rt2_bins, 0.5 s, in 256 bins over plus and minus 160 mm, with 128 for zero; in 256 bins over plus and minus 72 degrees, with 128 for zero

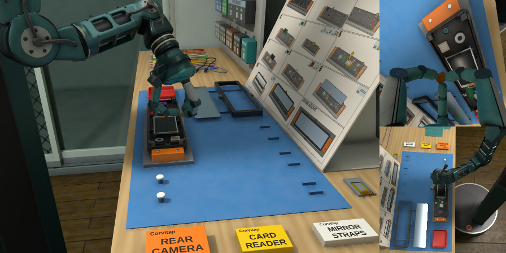R 278 238 69, 13 8 -99, -87 48 -8, 21, tips 0 -21 136, 13 7 133, -18 10 137. Base. Camera 594 -423 370, -37 83 -41, 92 40 -2

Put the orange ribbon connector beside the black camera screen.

0 106 143 127 116 139 185 245 128 128 128 128 128 128 128 128 128 128 128 128
